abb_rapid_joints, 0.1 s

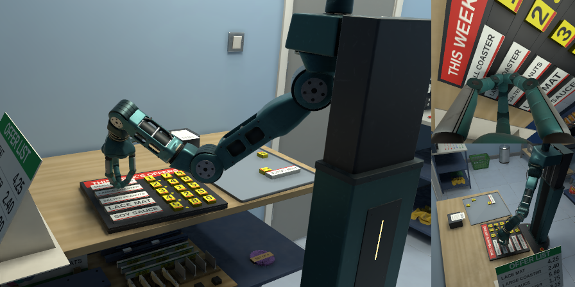R joints -48 41 82 -31 -97 -138, 474 358 834, 0 -1 -100, -100 9 0, 0, tips 0 -7 152, 6 4 152, -6 3 153. Torso joints 547. Base. Camera -674 781 1377, 79 -52 -32, -54 -84 5
MoveAbsJ [-48.4,41.4,82.4,-31.5,-96.7,-137.8], vmax, fine, tool0;
g_MoveTo 0.0;
Set_thumb [0.0,-7.0,152.4];
Set_index [6.2,3.6,152.4];
Set_middle [-5.7,3.3,153.0];
Set_torso [547.0];
Set_base [0.0,0.0,0.0];

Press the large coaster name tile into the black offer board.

MoveAbsJ [-48.7,40.7,81.4,-31.4,-95.4,-136.5], vmax, fine, tool0;
Set_thumb [0.0,-3.7,150.3];
Set_index [2.0,1.5,150.2];
Set_middle [-0.5,0.2,149.8];
Set_base [-0.1,0.0,0.0];
